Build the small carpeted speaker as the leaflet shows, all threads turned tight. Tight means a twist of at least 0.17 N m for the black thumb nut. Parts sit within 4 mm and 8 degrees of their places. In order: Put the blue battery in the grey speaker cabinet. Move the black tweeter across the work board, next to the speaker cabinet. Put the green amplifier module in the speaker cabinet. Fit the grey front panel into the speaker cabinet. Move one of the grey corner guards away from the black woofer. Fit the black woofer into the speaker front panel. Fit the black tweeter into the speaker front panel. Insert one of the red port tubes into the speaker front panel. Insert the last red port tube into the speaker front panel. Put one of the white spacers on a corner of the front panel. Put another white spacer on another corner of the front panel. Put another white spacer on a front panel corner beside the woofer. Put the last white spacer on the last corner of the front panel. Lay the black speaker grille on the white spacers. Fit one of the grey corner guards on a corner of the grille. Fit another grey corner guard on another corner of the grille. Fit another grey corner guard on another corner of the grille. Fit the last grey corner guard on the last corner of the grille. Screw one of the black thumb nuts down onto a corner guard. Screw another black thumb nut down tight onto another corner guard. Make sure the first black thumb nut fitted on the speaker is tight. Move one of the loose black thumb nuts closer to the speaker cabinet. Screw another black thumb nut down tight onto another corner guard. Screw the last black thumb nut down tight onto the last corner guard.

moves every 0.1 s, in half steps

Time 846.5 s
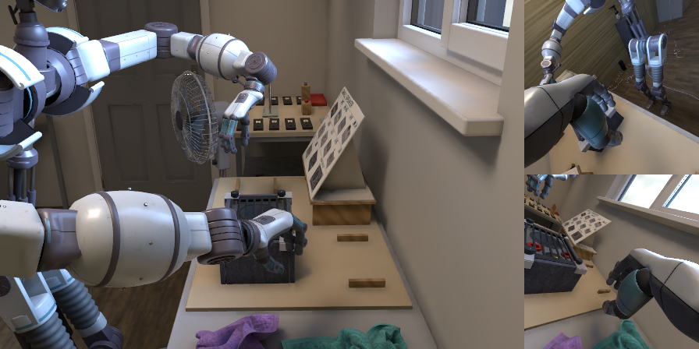C522 R507641478532588535559453565036t521529653i534586655m509586654e389570379 L475624622498600497548504588060t521482653i534402654m509402654e405553708

done
